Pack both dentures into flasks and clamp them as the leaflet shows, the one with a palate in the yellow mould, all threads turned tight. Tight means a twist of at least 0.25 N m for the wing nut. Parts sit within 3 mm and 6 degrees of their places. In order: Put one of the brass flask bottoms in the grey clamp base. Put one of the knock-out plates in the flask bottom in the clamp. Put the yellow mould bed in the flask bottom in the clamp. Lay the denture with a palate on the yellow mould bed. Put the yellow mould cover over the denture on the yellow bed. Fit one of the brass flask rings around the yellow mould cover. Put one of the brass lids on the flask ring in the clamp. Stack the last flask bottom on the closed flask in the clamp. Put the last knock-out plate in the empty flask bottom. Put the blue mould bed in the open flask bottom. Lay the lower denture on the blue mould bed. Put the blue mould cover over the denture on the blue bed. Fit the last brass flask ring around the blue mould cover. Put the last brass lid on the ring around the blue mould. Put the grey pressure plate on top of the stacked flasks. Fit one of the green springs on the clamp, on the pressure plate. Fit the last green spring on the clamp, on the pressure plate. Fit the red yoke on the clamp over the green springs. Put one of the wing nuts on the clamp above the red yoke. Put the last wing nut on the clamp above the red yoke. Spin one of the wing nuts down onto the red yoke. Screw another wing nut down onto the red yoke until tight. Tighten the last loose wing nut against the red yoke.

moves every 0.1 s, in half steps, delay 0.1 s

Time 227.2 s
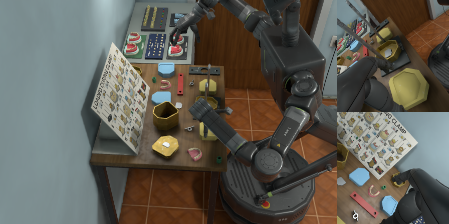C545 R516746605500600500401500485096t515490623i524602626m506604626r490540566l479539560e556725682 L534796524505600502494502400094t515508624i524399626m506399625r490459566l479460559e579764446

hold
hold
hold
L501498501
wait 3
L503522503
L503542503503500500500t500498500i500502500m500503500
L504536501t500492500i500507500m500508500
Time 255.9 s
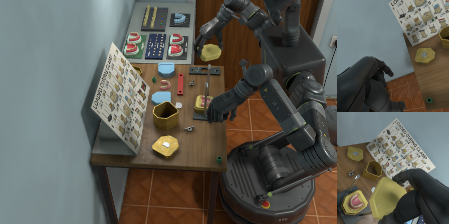C545 R539735569499600500402499480085t514497625i523597626m506597626r490543556l478542551e551692649 L543744481500600500599500515040t515491625i515415625m506456574r490459567l479461560e610733431

R498572466500548500500t500525501
R499610482499530501500
R499624493499518501500
R500626494499510501500e462534453
R501624496499508499500e462540453 Le507496499
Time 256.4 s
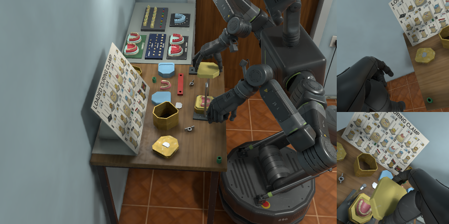C545 R538758562499600501401499513084t514497625i523597626m506597626r490543556l478542551e544694632 L543744481500600500599500515040t515491625i515415625m506456574r490459567l479461560e610733431

R503618497e462546453
R503606500500502500500e464546460
R501586501e471542467
R501562501e481532474
R500536503t502525502
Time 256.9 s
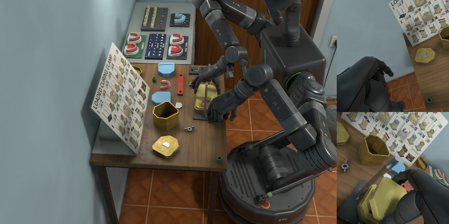C545 R538785561499600501401499516084t514497625i523597626m506597626r490543556l478542551e536705623 L543744481500600500599500515040t515491625i515415625m506456574r490459567l479461560e611733431

hold
R503500503
hold
hold
hold
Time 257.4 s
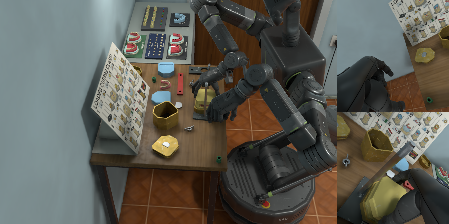C545 R538788561499600501401499516084t515497625i523597626m506597626r490543556l478542551e535706622 L543744481500600500599500515040t515491625i515415625m506456574r490459567l479461560e611733431

hold
R500496503
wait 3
R503498503
R503502503499500501500
R503506503
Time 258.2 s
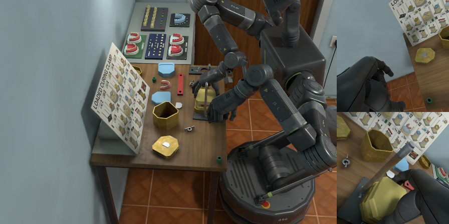C545 R538788562499600501401499516084t515497625i523597626m506597626r490543556l478542551e535706622 L543744481500600500599500515040t515491625i515415625m506456574r490459567l479461560e611733431

R501508504499500501500
R500508503
R501510501
R501510501
R503510503
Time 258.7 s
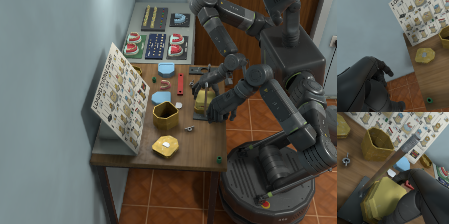C545 R538791562498600500401498516084t515497625i523597626m506597626r490543556l478542551e534708621 L543744481500600500599500515040t515491625i515415625m506456574r490459567l479461560e611733431

R501508501
R501510501t501524502m499487501
R501506501
hold
hold
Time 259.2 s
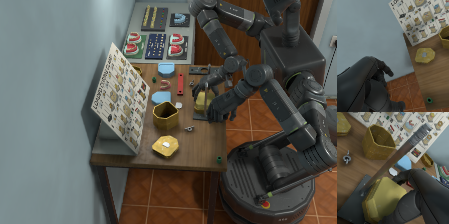C545 R538793562498600500401498516084t515496625i523596626m506596626r490543556l478542551e533709620 L543744481500600500599500515040t515491625i515415625m506456574r490459567l479461560e611733431

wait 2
R501500501t500512502i500493501m500494500
Rt500501500i500500501m500500501
Rt500499500i500501500m500501500
Rt500499500i500501500m500502500
Rt500499500i500501500m500502500
Ri500501500
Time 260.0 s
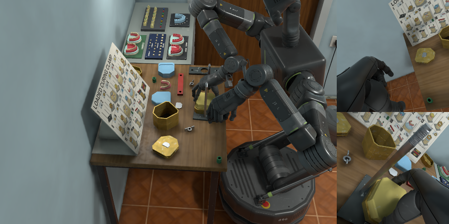C545 R538793562498600500401498516091t514492624i523599627m506599627r490543556l478542551e533709620 L543744481500600500599500515040t515491625i515415625m506456574r490459567l479461560e611733431

R503482503
R503448503i500501500
R500410503e528448534
R500384503t501499500i500502499m500502499r500500503l500498504e539434543
R501370501t501498500i500503499m500503499r500499504l500499503 L503498503
R503366503i500504499r500498507l501498506
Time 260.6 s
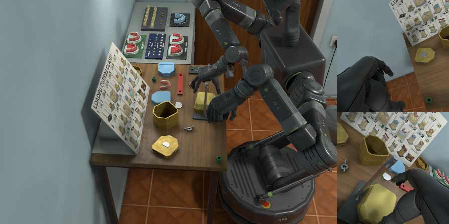C545 R538775562498600500401498516091t515493624i523598627m506600626r490543558l478541553e541697628 L543744481500600500599501515040t515491625i515415625m506456574r490459567l479461560e611732431

R503372503t500498499m501502499l501500503
R501382501r500500503l500500503
R501412501r500500502l500500502
R501456501r500500502
R501488504
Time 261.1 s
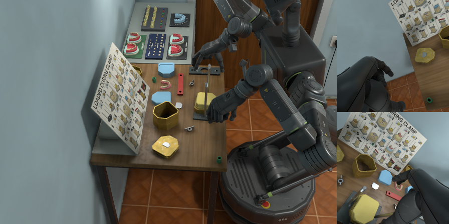C545 R538748562498600500401498516096t515491624i523603625m507603625r490541564l478540558e548689635 L543744481500600500599500515040t515491625i515415625m506456574r490459567l479461560e611733431

R500498503l501500501
Rr500499501
B500500501
Rl500499501 B500500511
B499499528
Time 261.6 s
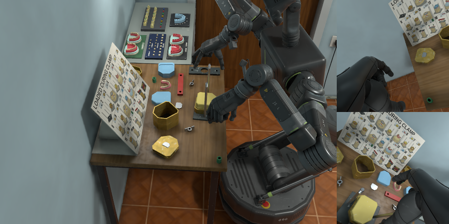C545 R538747562498600500401498516096t515491623i523603625m507603625r490540566l479540559e547689634 L543744481500600500599500515040t515491625i515415625m506456574r490459567l479461560e612733431

B499498546
B499498556
B499498557
B499498550
B499499535
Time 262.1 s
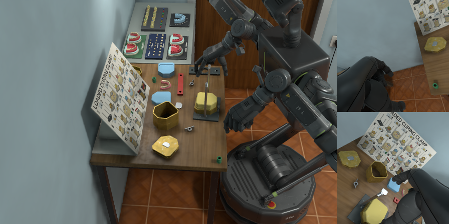C545 R541747546498600500400498498096t515491623i523603625m507603625r490540566l478539560e537689618 L560744468500600500595501533040t515491625i515415625m506456574r490459567l479461560e639733431

B500500515
hold
hold
hold
hold
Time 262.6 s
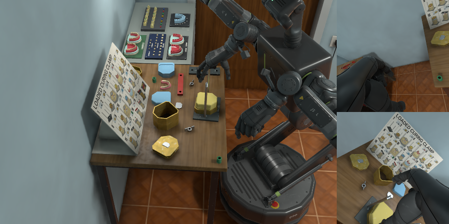C545 R542747543498600500400498494096t515491623i523603625m507603625r490540566l478539560e535689616 L564744465500600500593500537040t515491625i515415625m506456574r490459567l479461560e642733431

hold
R479516504497516500500t500497500i500503499m500503500
R452534505496534501500
R426554508494550500500
R414564509493558501500
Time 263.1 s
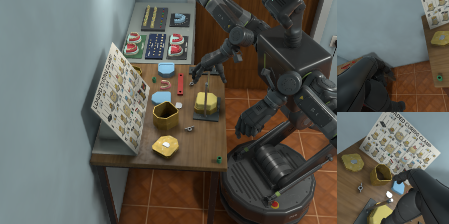C545 R534753543498600498401498514096t515487623i523605624m507606625r490540566l478539560e533692614 L565744465500600500593501537040t515491625i515415625m506456574r490459567l479461560e642733431

R407570510493564504500
R408568509493566504500
R409568507494566506500e478540460
R407568507494566506500e479542459
R409568507496564507500
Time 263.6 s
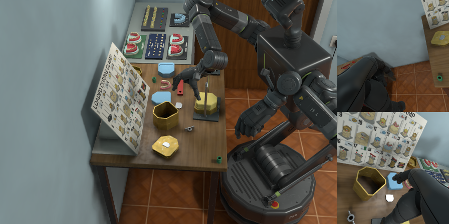C545 R510771544493600495424498565096t515488623i523605624m507606625r490540566l478539560e527703605 L564744465500600500593501537040t515491625i515415625m506456574r490459567l479461560e642732431

R415566507496560507500
R438558508496544507500
R460544505496528504500
R483524503497512503500
R496508501499504501500
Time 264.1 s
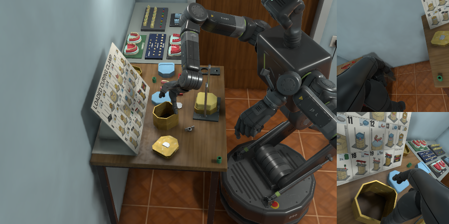C545 R495785545488599495451498587096t515488623i523605624m507606625r490540566l478539560e523713599 L564744465500600500593500537040t515491625i515415625m506456574r490459567l479461560e642732431

hold
hold
hold
R501514501
R501530501
R500538503
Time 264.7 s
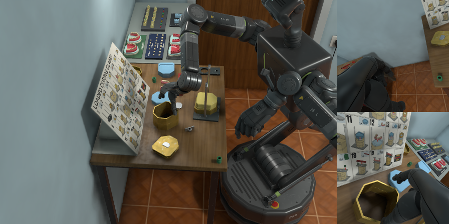C545 R495787545487599495451498587096t515488623i523605624m507606625r490540566l478539560e522715598 L565744465500600500593500537040t515491625i515415625m506456574r490459567l479461560e642732431

R500534503
R501520504500500500500e499508493
R503506503e502500493
hold
Rt500506502i500497501m500497500
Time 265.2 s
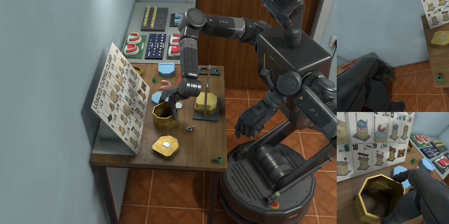C545 R495793545487599495451498587096t515487623i523605624m507606625r490540566l478539560e522717597 L564744465500600500593501537040t515491625i515415625m506456574r490459567l479461560e642732431

Rt500512502i500492501m500491500
Rt500513502i500489501m500488500
R500498503t500501501i500498501m500494501
Rt500516505i500495502m500493501r500500499l501501499
Rt500532505i499487503m499486500r500500497l501500497
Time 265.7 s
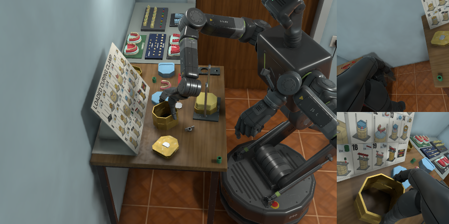C545 R495792545488599495451498587096t516490624i524602625m507601625r490540566l478539560e522717597 L564744465500600500593500537040t515491625i515415625m506456574r490459567l479461560e642732431

Rt501544501i499477503m499480499
Rr500500497l501500497
Rt501541501m500481499r500500497l501500497
Ri498477503
Ri498477503m500481499r500500497l500500498
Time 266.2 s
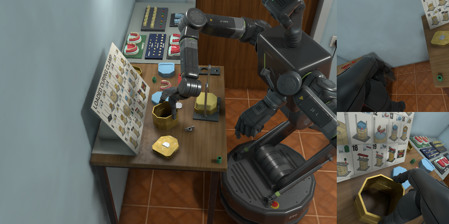C545 R495792545487599496451497587090t515495625i524602626m506599626r490540561l479539555e522717597 L564744465500600500593500537040t515491625i515415625m506456574r490459567l479461560e642732431

hold
Rt501520503i499489503m500491500r500500499
Rt500501500i500501500m500501500r500500501l500500501
Rt501500500i500502499
Rt501500500i500503499m500502500
Rt500499500m500502500
